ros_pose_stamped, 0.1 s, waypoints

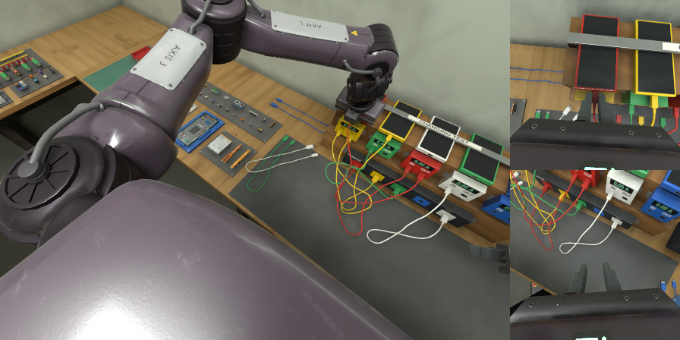R 464 -266 1015, 30 21 -93, 55 -84 -1, 28. L 663 108 994, 49 0 -87, 0 -100 0, 11. Base. Camera 103 42 1472, 40 33 -85, 63 -78 0
right_pose: {position: {x: 0.4640, y: -0.2664, z: 1.0148}, orientation: {x: -0.941, y: -0.281, z: -0.179, w: 0.057}}
right_gripper: {position: 0.0283}
left_pose: {position: {x: 0.6633, y: 0.1076, z: 0.9940}, orientation: {x: -0.968, y: 0.002, z: -0.252, w: 0.001}}
left_gripper: {position: 0.0108}
base: {forward: 0.0000, left: 0.0000, turn_left: 0.000}

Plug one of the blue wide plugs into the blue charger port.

right_pose: {position: {x: 0.4669, y: -0.2664, z: 1.0135}, orientation: {x: -0.942, y: -0.278, z: -0.178, w: 0.057}}
left_pose: {position: {x: 0.6641, y: 0.1076, z: 0.9933}, orientation: {x: -0.965, y: -0.001, z: -0.261, w: 0.004}}
left_gripper: {position: 0.0218}
base: {forward: 0.0002, left: -0.0006, turn_left: 0.000}
